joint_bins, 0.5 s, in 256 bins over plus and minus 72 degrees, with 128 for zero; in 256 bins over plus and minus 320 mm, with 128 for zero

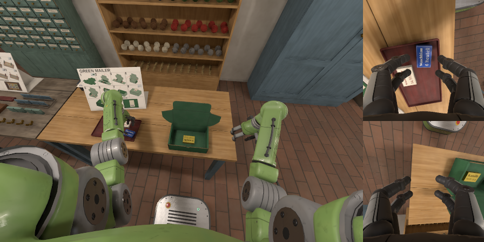R joints 16 -27 88 45 57 -130 -66, 482 -267 159, 8 14 -99, -18 97 13, 50, tips 18 -33 146, 18 33 147, -18 33 147, -18 -33 147. L joints 25 3 64 24 36 -115 1, 506 406 77, -6 2 -100, -97 21 7, 56, tips 18 36 147, 18 -36 147, -18 -36 146, -18 36 147. Torso joints 751. Base. Camera 105 9 806, 56 7 -82, 12 -99 0

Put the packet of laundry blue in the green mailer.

128 128 128 128 128 128 128 101 128 128 128 128 128 128 128 128 128 128 128 128 130 129 115 130 122 147 117 106 128 128 128 128 128 128 128 128 128 128 128 128 128 128 128 128
